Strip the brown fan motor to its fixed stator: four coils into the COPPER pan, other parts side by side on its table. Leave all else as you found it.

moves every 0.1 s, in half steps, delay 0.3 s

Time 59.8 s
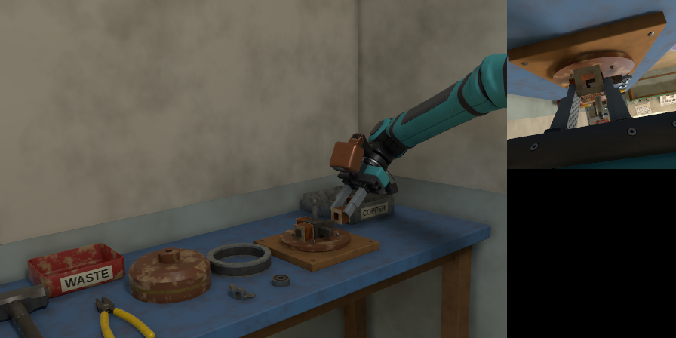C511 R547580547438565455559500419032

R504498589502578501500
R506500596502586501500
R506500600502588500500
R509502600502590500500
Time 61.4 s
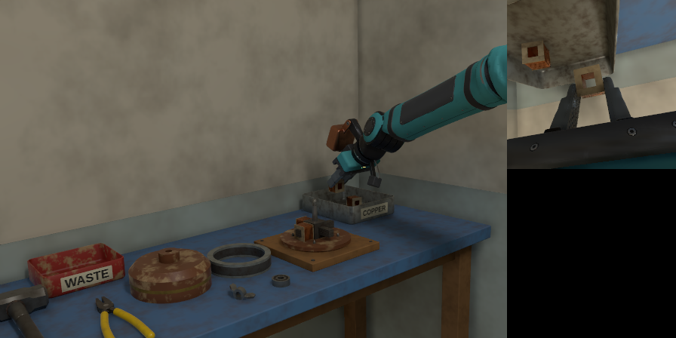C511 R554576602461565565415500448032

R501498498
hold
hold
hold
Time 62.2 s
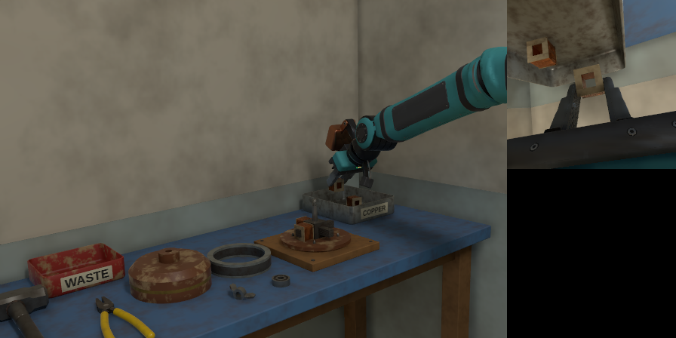C511 R554576605467565569410500457032

R501562498
R501544498
R502522496
hold
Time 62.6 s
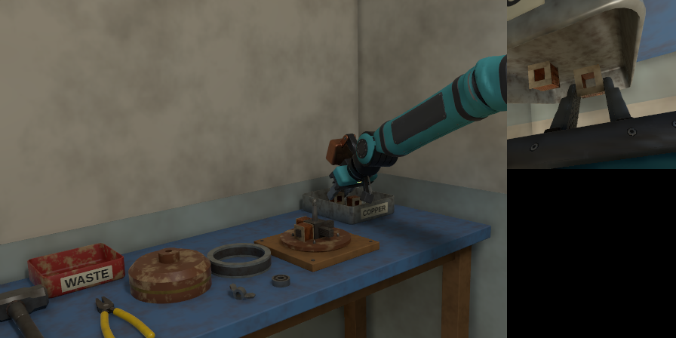C511 R554587605467564569410500457032

hold
hold
R503498499501500498514
hold
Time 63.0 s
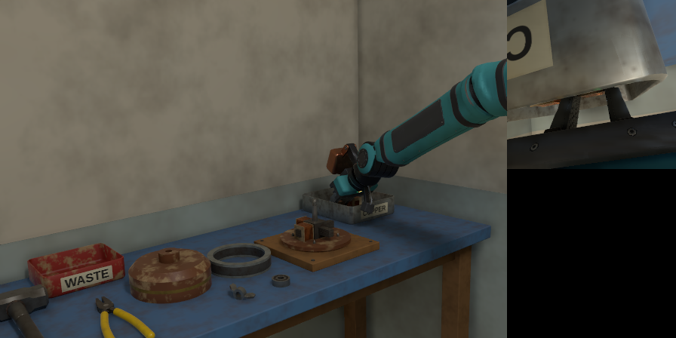C511 R554592605466564569410500457032

hold
hold
R501492498
R501476498
R501454498497500501500
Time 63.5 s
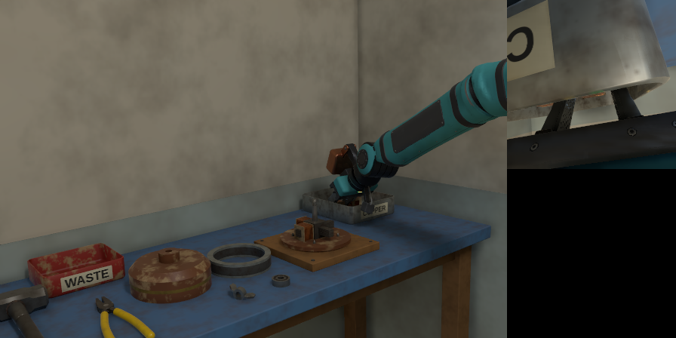C511 R554592605467564569410501456046

R498424495497502501500
R497406488498506499500
R488410470500514500500
R482430454500524500500
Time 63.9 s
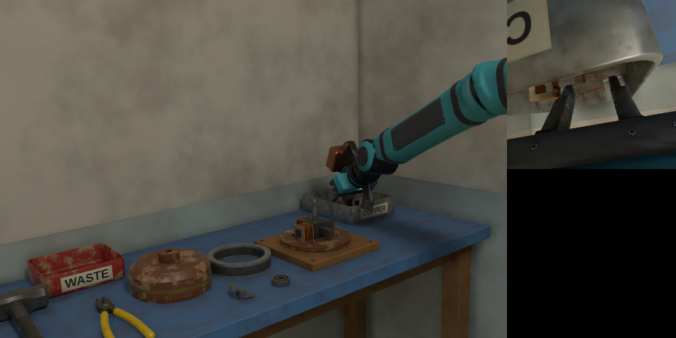C511 R554589605467564569410500457046

R476452441500530500500
R474470436500536500500
R473482432500538500500
R468486422502542501500
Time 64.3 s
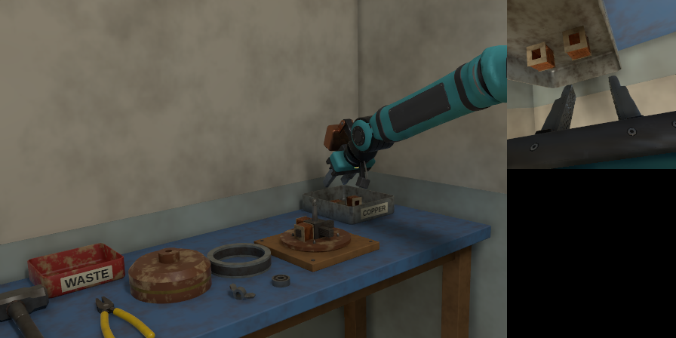C511 R552574601472565571407500463046

R463486408502550500500
R457482394502556500500
R454480388500560500500
R454480385500560500500
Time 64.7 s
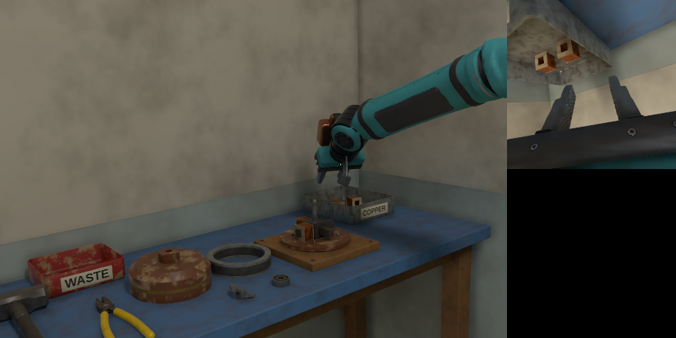C511 R547571589489565575401500485046

R453482384498560498500
R454484383498560498500
R452484383498560499500
R452484381498560501500
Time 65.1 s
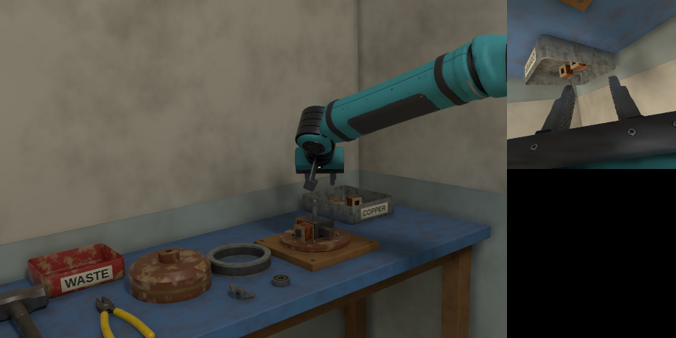C511 R539568570515564575402500520046

R451484379500560500500
R456490386497556499500
R462500401497550500500
R475522425497540500500
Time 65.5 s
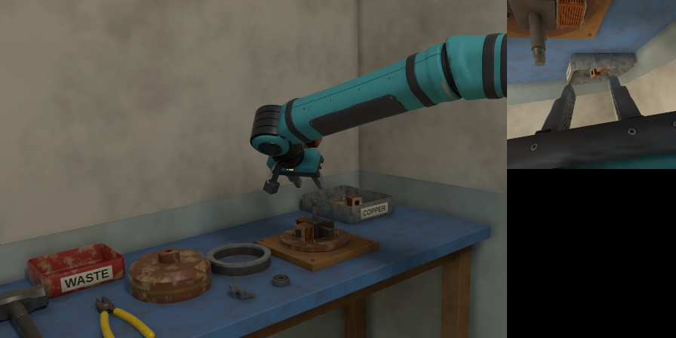C511 R530565550541564565415500553046

R490550452497528500500
R504576477496516499500
R512592497496508499500
R517586507
